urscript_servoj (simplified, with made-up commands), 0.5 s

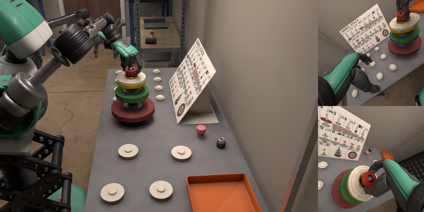R joints 142 -5 -106 79 99 -98 115, 502 85 1033, 1 0 -100, 76 -65 1, 47, tips 13 15 124, 24 77 125, 6 77 126, -10 43 56, -22 42 51. L joints 110 106 -76 125 106 -71 9, 408 355 998, -5 -16 -99, -97 26 0, 80, tips 15 1 124, 24 -94 125, 6 -95 125, -10 -40 66, -22 -39 59. Torso joints 168. Base. Camera 371 -1066 1574, 18 83 -53, 98 -21 0
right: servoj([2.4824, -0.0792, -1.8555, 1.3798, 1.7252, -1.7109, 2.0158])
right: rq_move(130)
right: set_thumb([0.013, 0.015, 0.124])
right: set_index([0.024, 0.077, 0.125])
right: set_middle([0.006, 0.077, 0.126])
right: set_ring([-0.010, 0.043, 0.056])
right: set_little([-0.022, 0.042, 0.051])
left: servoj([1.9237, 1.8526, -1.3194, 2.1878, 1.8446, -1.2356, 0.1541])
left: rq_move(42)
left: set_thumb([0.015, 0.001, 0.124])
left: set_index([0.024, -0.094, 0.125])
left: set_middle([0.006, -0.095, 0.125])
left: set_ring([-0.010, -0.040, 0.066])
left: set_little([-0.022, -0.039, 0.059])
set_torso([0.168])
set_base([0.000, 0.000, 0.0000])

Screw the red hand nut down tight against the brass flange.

right: servoj([2.3338, 0.2809, -1.6832, 1.7155, 1.4828, -1.3068, 1.2562])
right: rq_move(93)
right: set_thumb([0.015, 0.008, 0.124])
right: set_index([0.024, 0.084, 0.125])
right: set_middle([0.006, 0.084, 0.126])
right: set_ring([-0.010, 0.042, 0.059])
right: set_little([-0.022, 0.041, 0.053])
left: servoj([1.9239, 1.8522, -1.3195, 2.1857, 1.8458, -1.2357, 0.1528])
left: set_ring([-0.010, -0.040, 0.065])
left: set_little([-0.021, -0.040, 0.060])
set_base([0.000, 0.000, 0.0003])
